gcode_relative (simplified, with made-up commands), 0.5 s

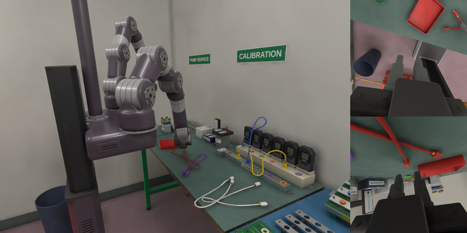R 406 179 60, 36 67 -65, -88 47 0, 23. L 295 397 303, 0 0 -100, 10 -99 0, 23. Base. Camera -95 -831 533, 40 88 -25, 91 -42 -5

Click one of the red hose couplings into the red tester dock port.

T1 G91 G1 X14.2 Y21.3 Z-30.0
